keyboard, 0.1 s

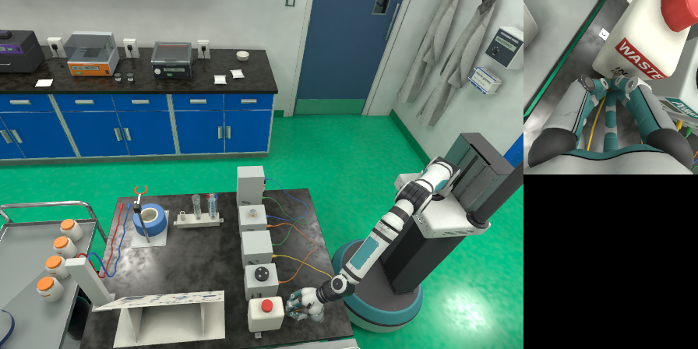R 209 1245 481, -67 74 -9, 9 21 97, 10, tips 0 -12 147, 11 -3 147, 7 10 147, -8 12 148, -14 -5 148. Base. Camera 1330, 5 71 70, 100 -8 0

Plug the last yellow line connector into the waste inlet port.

> d3 r3 w6 x10 ring 0 -1 0
